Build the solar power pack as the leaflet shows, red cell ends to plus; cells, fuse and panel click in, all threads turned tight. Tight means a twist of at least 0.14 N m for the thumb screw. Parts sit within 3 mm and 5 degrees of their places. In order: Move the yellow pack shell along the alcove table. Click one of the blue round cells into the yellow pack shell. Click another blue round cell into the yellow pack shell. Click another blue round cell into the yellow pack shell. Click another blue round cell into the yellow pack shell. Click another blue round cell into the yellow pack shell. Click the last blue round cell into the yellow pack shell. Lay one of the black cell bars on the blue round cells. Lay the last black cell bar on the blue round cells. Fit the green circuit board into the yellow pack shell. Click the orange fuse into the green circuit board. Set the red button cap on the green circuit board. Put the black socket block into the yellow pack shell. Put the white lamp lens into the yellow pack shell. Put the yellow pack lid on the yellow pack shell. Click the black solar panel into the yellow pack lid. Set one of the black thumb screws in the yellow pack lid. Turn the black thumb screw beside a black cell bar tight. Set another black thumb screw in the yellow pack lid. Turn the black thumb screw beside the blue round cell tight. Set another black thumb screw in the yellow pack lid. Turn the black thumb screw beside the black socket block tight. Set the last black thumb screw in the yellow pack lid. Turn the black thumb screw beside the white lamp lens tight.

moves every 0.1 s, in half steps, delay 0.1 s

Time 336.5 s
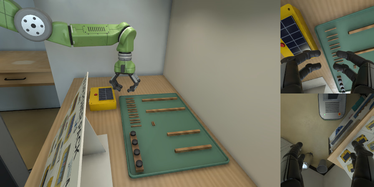C528 R392540274499600500567501574126t518426647i518574647m482574647r482426647e324505301 L483581413500600492599499484034t518527630i518477631m482478630r482523630e410509388

Lt500497500i500501500m500499500r500499500
L517514515m500499500
Li500498500r500502500
hold
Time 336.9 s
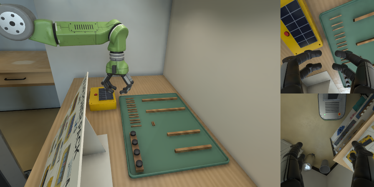C528 R384540270500600500569499572126t518426647i518574647m482574647r482426647e320505299 L479580407501600493598498482029t518524631i518479630m482478630r482521630e409509385

Li500499500r500501500
hold
hold
hold
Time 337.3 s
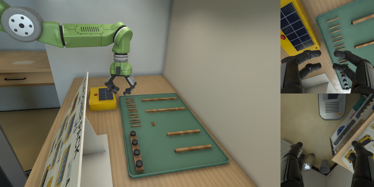C528 R386540270500600500569500572126t518426647i518574647m482574647r482426647e320505300 L481581408500600493598498482029t518522630i518478630m482478630r482522630e408509384

hold
hold
L502502500500502500500
L502504490500512502500
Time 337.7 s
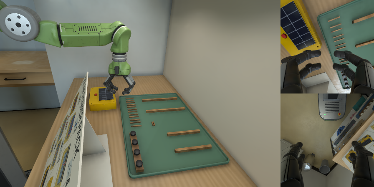C528 R386540270500600500569500572126t518426647i518574647m482574647r482426647e320505299 L480581408500600493598499482029t518522630i518478630m482478630r482522630e409509385

L507508474500532504500
L518516457500552506500
L529524439500572508500e545500488
L533526425500588510500
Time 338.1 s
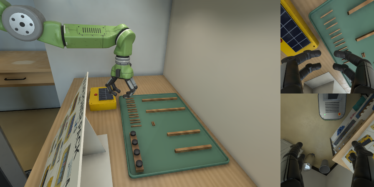C528 R385540270500600500569500572126t518426647i518574647m482574647r482426647e320505299 L482582404497600493594501467029t518522630i518478630m482478630r482522630e413508384

L534526415496598512500
L530520407493604514500
L524514403493606514500
L516506407491600514500
